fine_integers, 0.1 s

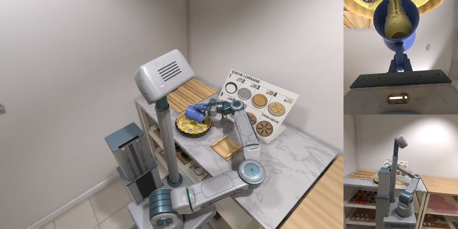R -232 471 167, -86 -48 -17, 49 -87 -1, 13. Base. Camera 358 -87 820, -64 40 -65, 60 79 -10
-23170,47051,16744,21092,5573,-17830,1254,0,0,0

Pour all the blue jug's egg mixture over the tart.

-22906,47199,16885,20769,5459,-18111,25,-5,1,1
